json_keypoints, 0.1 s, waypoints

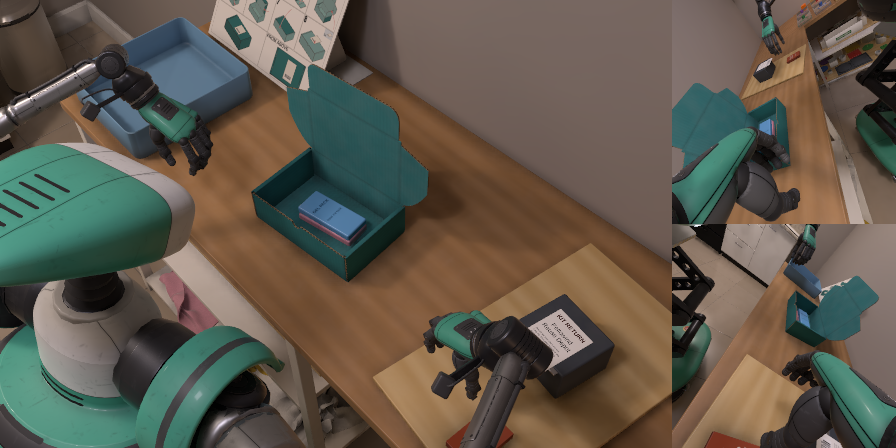R 373 -375 136, 1 1 -100, 38 92 1, 80, tips 15 -1 124, 21 94 125, 4 94 126, -12 94 122, -27 94 107. L 435 249 170, -1 0 -100, -19 98 0, 35, tips 15 -22 124, 21 -72 125, 4 -72 125, -12 -72 122, -27 -74 109. Base. Camera -155 -641 1157, 49 43 -76, 60 -79 -6
{"right": {"points": [371.6, -375.7, 255.5, 353.8, -421.3, 135.0, 392.3, -328.9, 136.0], "thumb": [14.6, -1.0, 124.2], "index": [21.0, 93.9, 125.2], "middle": [3.7, 94.4, 125.6], "ring": [-12.3, 94.3, 121.8], "little": [-27.1, 94.2, 107.3]}, "left": {"points": [435.5, 249.3, 290.2, 429.3, 276.4, 170.2, 440.0, 222.0, 170.2], "thumb": [15.0, -21.8, 124.1], "index": [21.1, -72.3, 125.0], "middle": [4.3, -72.1, 125.2], "ring": [-12.3, -72.3, 121.6], "little": [-27.4, -74.0, 109.4]}, "base": [0.0, 0.0, 0.000]}

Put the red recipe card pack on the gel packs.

{"right": {"points": [347.2, -440.8, 249.9, 335.2, -488.8, 129.7, 359.8, -391.9, 130.2], "thumb": [14.7, -0.9, 124.2], "index": [21.0, 94.1, 125.2], "middle": [3.7, 94.5, 125.6], "ring": [-12.3, 94.5, 121.8], "little": [-27.4, 95.8, 107.1]}, "left": {"points": [435.6, 250.5, 289.4, 430.0, 277.2, 169.3, 441.0, 222.8, 169.5], "thumb": [14.5, -22.5, 124.2], "ring": [-12.4, -71.9, 121.6], "little": [-27.5, -73.1, 109.4]}, "base": [-0.1, 0.0, 0.000]}
